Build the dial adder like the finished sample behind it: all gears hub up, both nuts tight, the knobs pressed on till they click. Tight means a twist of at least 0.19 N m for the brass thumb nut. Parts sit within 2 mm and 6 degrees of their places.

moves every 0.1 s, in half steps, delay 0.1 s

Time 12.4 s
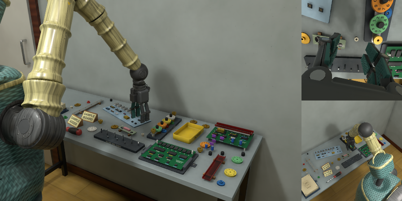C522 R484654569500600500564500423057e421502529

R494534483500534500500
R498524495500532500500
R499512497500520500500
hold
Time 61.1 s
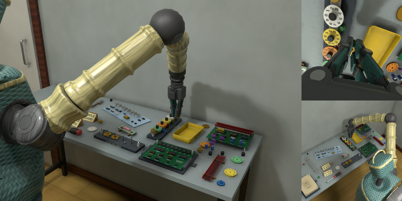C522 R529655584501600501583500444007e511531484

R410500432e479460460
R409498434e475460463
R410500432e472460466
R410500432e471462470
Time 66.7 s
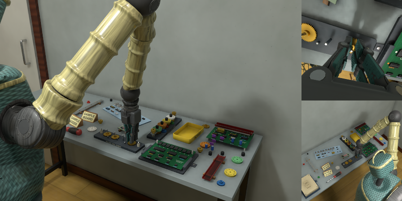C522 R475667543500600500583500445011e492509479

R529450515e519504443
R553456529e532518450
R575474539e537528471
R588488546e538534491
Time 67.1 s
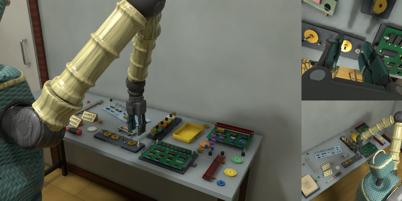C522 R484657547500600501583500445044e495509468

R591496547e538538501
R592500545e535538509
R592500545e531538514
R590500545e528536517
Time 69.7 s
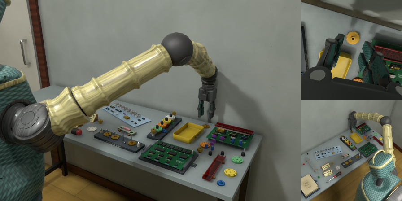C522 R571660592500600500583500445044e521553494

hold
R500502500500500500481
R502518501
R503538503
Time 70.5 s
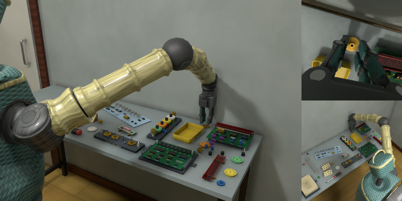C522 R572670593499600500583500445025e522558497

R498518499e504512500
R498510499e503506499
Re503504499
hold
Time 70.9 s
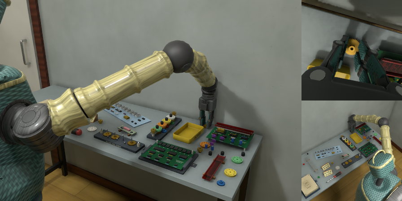C522 R572674593500600500583500444025e522560498

hold
R499500502500500500475
R499498502
R499484502
R499462502
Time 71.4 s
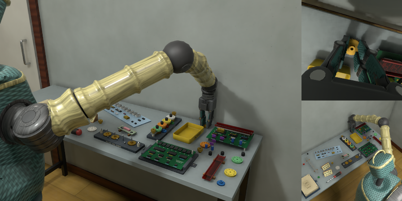C522 R572674593500600500583500444013e522560498

R497442501
R492432499
R468436488e490454469
R440444477e489444455
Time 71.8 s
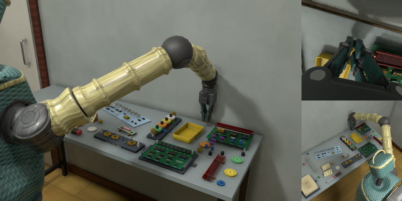C522 R572663593500600500583500444007e521555496

R418464467e486442452
R401482463e483444455
R395494461e481448459
R395498461e480452463
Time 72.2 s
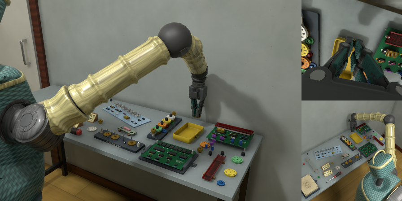C522 R555655586501600500583500444007e518542486

R395500461e478454468
R393498462e476456472
R393498460e475456476
R393498460e474458479
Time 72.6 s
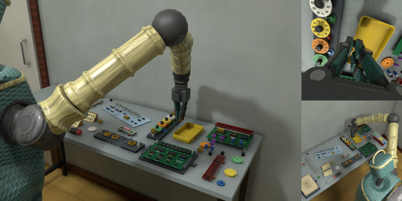C522 R533655577501600500583500444007e513531478

R395500461e471460485
R395500461e468460488
R395498461e467460492
R395498461e465460496
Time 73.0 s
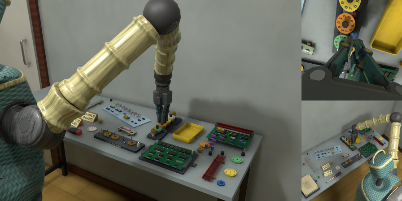C522 R510655568501600500583500444007e506521475

R395500461e461460500
R395500461e458462503
R395500461e457462507
R397502461e456464514
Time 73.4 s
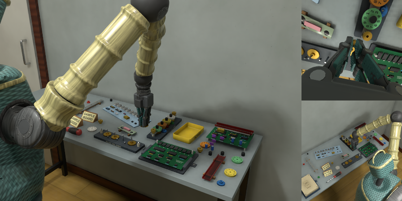C522 R487655559501600500583499444007e497512475

R408510466
R425520472
R451524484
R475522493
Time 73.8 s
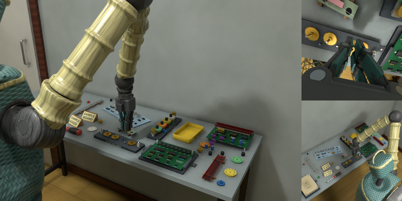C522 R468657551501600500583499444007e486505480

R493514497
R498504499
hold
hold
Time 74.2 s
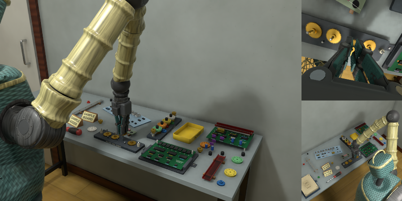C522 R464661550500600500583500444007e484504484

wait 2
R500500500
hold
R502500501
hold
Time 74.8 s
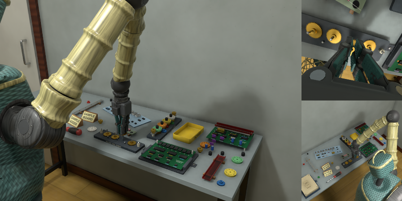C522 R464661550500600500583500444007e484505484

hold
hold
R497500501
hold
R498504499
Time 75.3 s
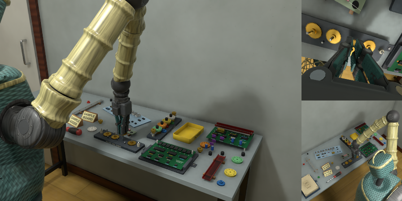C522 R465661551500600500583500444007e484505484

R498506499
R500508500
R500510500
R500510500e506506507
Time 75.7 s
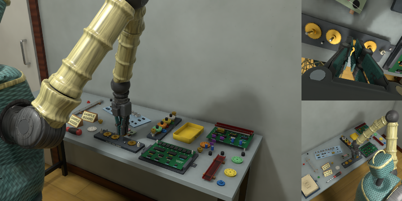C522 R464662551500600500583500444007e484505486

R498510499
R498510499
R498510499
R498510499
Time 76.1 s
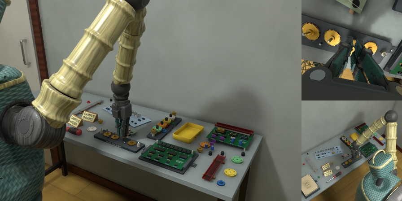C522 R465664550500600500583500444007e485506488

R498510499
R498508499
R498508499
R498510499
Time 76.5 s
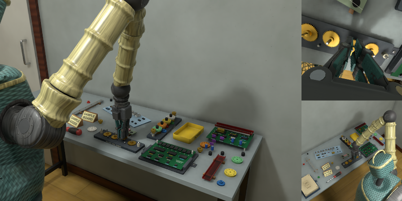C522 R465667551500600500583499444007e484506491

R498510499
R498510499
R498510499
R498508499
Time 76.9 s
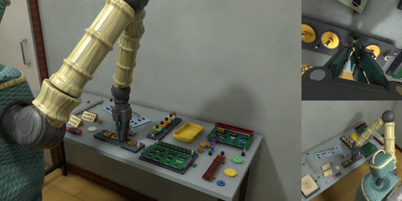C522 R465669550500600500583499444007e483507493

R498508499
R498506499
R498504499
hold
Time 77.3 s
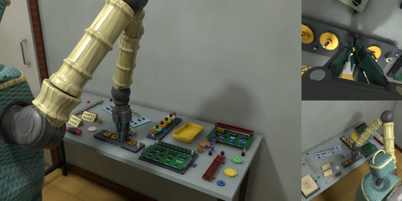C522 R465670550500600500583499444007e483508495

hold
R500500500
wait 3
R500500500500500500510
R500500500500500500504
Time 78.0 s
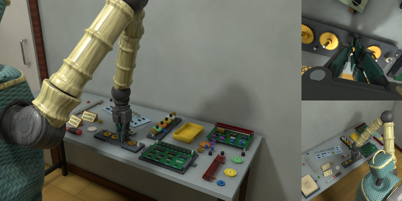C522 R465670550500600500583500444007e483508495

R498496499
R497486501
R497472501
R498458499
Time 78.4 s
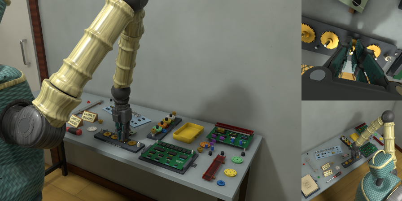C522 R464668551500600500583499444011e483507494

R489452507500500500533
R467450526e494488476
R443458545
R426474560
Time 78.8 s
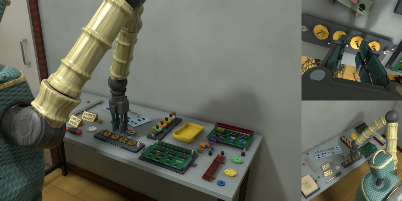C522 R460658554500600500583500444042e483504486

R415490566e456496571
R412498569e457502576
R412500569501500503500e453506574
R413502568e450508571
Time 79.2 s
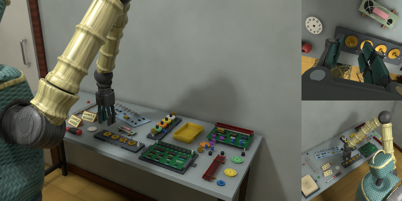C522 R442656568501600499583499444044e472502500

R413500568e449510568
R412500569e449512566
R412500569e450514565
R413502568e449516562
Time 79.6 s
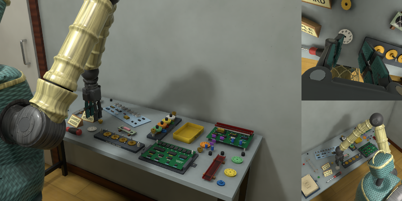C522 R422656583501600499583499444044e460504515

R415500568e448518559
R415500568e448520558
R415500568e447522555
R413502568e446526552
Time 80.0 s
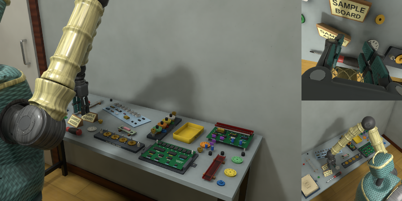C522 R403656598501600499583499444044e448508529

R413500568e445526550
R415502566e445528550
R420504564e448530549
R428510556e453532544
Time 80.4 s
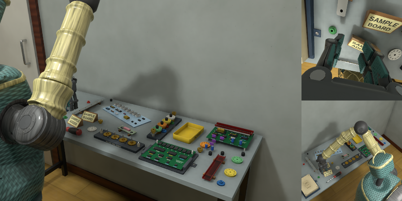C522 R384656613500600499583499444044e435514540

R443514545e461528535
R464516527e474522524
R484516513e486512514
Re496504505
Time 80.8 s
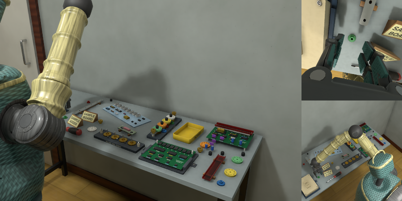C522 R373659621500600499583499444044e427520549

hold
hold
hold
hold
R502520501500500500475
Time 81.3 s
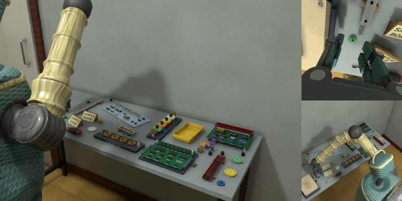C522 R373660621500600500583500444044e426521549

R503540499
R503548499
R503542499
R503534499e496518516
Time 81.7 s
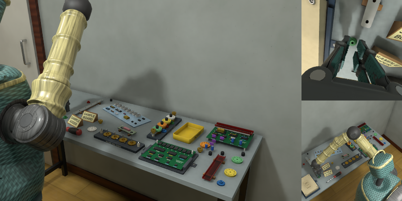C522 R374667621500600499583500444019e424524552

R500528500e500516513
R499520502e496510509
R500512500e496506505
Re497502501
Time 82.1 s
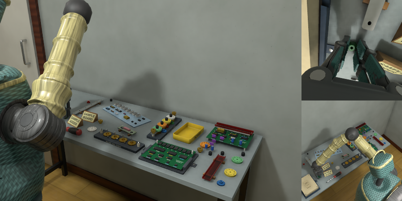C522 R374673621500600500583500444019e424528555

hold
hold
hold
R500500500500500500481
hold
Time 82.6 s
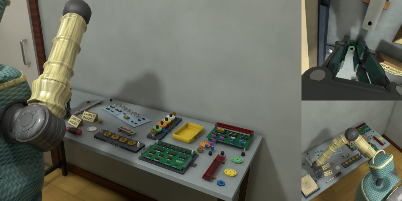C522 R374674621500600500583500444019e423528555

R498498499
hold
hold
hold
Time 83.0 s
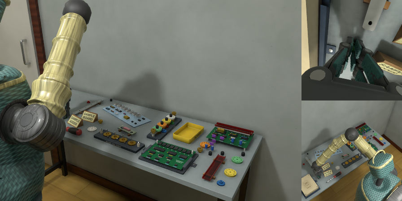C522 R374674621500600500583500444007e423528555

R500490500
R501472498
R501454498
R500438500e516470474
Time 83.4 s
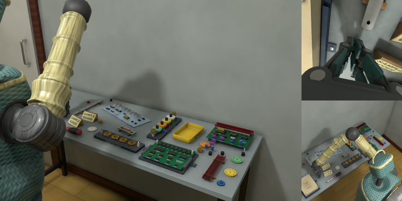C522 R374670621500600500583500444007e424526554

R511436489e528466466
R534442472e538458455
R556456453e549458450
R572476439e554460448
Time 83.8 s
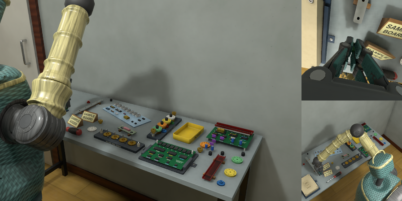C522 R379657617500600500583500444007e429518546

R578492433e556468448
R581498432e555472450
R582500430e553472449
R581500432e551476449
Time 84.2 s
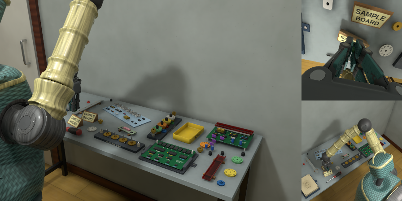C522 R396655602500600500583501445007e441510534

R581500432e551478444
R581500432e551480444
R581500432e550482442
R581500432e550484440
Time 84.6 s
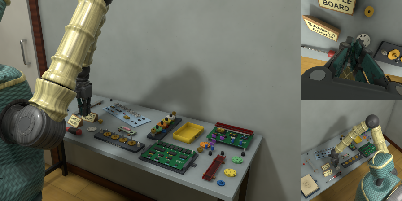C522 R414655587499600500583501444007e453505522

R581500432e549486437
R581500432e548486435
R581500432e549490433
R581500432e549492431
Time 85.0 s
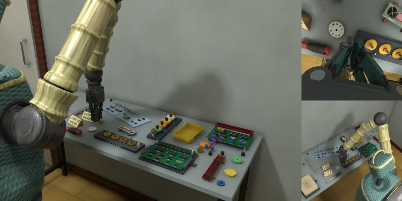C522 R432655572499600500583501444007e465502508

R581500432e546494428
R582500430e545496425
R581500432e544498423
R581502432e542502422
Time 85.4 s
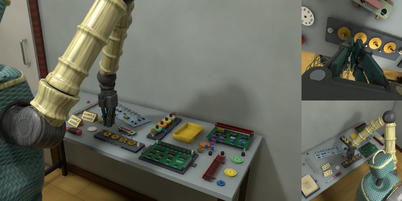C522 R450655557499600500583501444007e476501491

R575508436e536506432
R565516447e526506452
R546522464e517506478
R527522480e506506500
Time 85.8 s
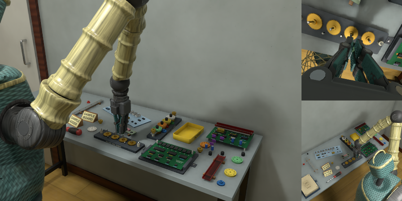C522 R465658544499600500583501444007e485503476

R511516493e500502513
R503506499e498500510
Re499498504
hold
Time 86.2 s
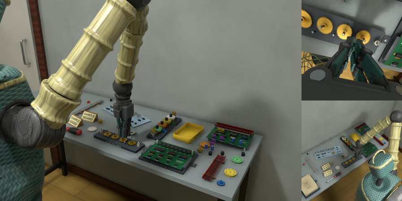C522 R467660542500600500583500444007e486504476

hold
R499500502
R499502502
R499504502
R499506502
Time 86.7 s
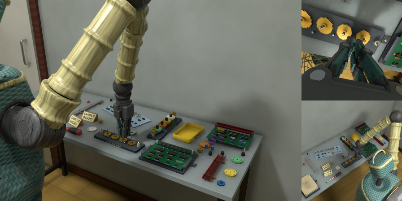C522 R467661543500600500583500444007e486504477

R500510500
R500510500
R500510500
R500510500
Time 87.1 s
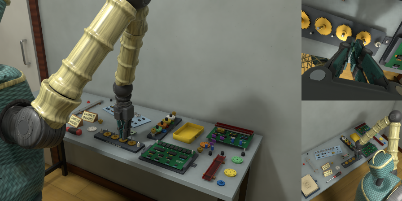C522 R467663543500600500583500444007e486504479

R498510499
R498510499
R500510500e500504511
R499510502e501504509
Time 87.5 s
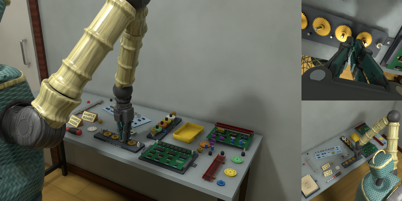C522 R467665543500600500583500444007e486505482

R499510502e500504511
R500508500e498502512
R500508500e498502512
R498510499e498502512
